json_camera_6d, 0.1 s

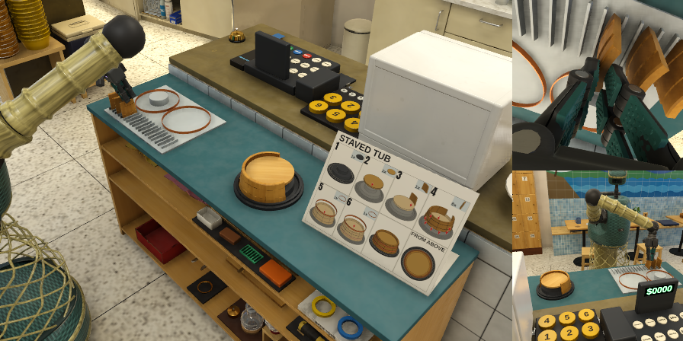R -510 -297 1909, 31 65 69, -68 -35 64, 10. Camera 1052, 0 -78 -62
{"arm": {"position": [-0.510, -0.297, 1.909], "rotation": [-0.663, 0.671, -0.331, -0.679, -0.354, 0.643], "gripper": 0.010}}

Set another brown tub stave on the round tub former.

{"arm": {"position": [-0.509, -0.299, 1.908], "rotation": [-0.662, 0.673, -0.331, -0.681, -0.355, 0.641], "gripper": 0.000}}
